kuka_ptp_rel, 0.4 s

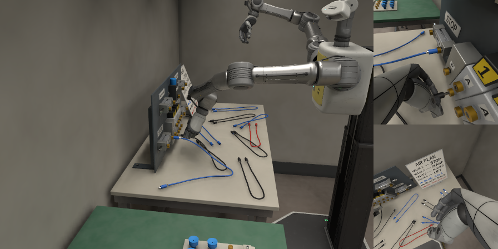R joints 86 111 -73 84 -54 91 -127, 464 -497 505, -13 74 -66, 60 -47 -64, 24, tips 15 30 134, 25 71 135, 6 70 135, -11 71 131. L joints 87 23 -102 62 -107 65 -7, 748 31 77, 50 -36 -79, 1 -91 42, 0, tips 18 -40 122, 19 -62 123, 7 -49 68, -11 -46 60. Torso joints 743. Base. Camera 471 1555 759, 16 -91 -37, -99 -17 0

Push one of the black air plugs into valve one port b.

R: PTP_REL {A1 0.00, A2 -0.06, A3 0.00, A4 -0.05, A5 -0.02, A6 0.01, A7 0.01}
R: GRIP(23.8)
L: PTP_REL {A1 -0.23, A2 -0.47, A3 0.24, A4 -1.57, A5 0.31, A6 -0.19, A7 -1.18}
L: GRIP(0.5)
